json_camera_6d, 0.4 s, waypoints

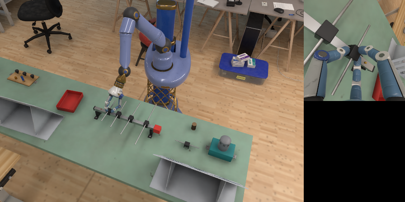R -261 51 1514, -39 91 12, -92 -38 -4, 21, tips 0 -20 146, 16 9 148, -9 14 150. Base. Camera 1249, 1 -67 -74
{"arm": {"position": [-0.261, 0.051, 1.514], "rotation": [-0.004, 0.125, -0.992, -0.922, -0.385, -0.045], "gripper": 0.021, "thumb": [0.000, -0.020, 0.146], "index": [0.016, 0.009, 0.148], "middle": [-0.009, 0.014, 0.150]}, "base": [0.000, 0.000, 0.000]}

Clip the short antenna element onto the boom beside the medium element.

{"arm": {"position": [-0.261, 0.049, 1.508], "rotation": [-0.012, 0.147, -0.989, -0.928, -0.370, -0.044], "gripper": 0.005, "thumb": [0.000, -0.015, 0.146], "index": [-0.001, -0.002, 0.140], "middle": [-0.005, 0.001, 0.146]}, "base": [0.000, 0.000, -0.001]}
